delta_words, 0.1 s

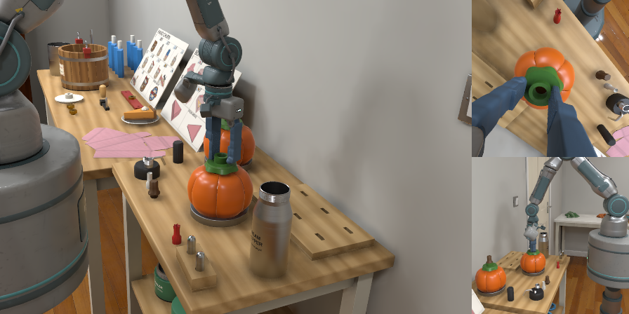R -25 466 1093, 0 100 0, -80 0 60, 43. Base. Camera 622, 2 40 92, 100 -5 0

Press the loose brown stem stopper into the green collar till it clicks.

R left 1 up 7 away 1 open 7 B500500500
